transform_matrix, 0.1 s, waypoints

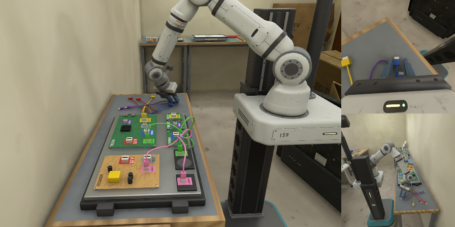R -291 -379 20, -44 42 -80, 56 82 12, 30. Base. Camera 873 -448 468, -91 4 -41, 5 100 -1
matrix: -0.703 0.562 -0.436 -0.291 0.394 0.818 0.419 -0.379 0.592 0.122 -0.796 0.020; gripper: 0.030
base: 0.000 0.000 0.000

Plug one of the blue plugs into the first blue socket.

matrix: -0.702 0.563 -0.436 -0.291 0.395 0.817 0.420 -0.380 0.593 0.123 -0.796 0.019
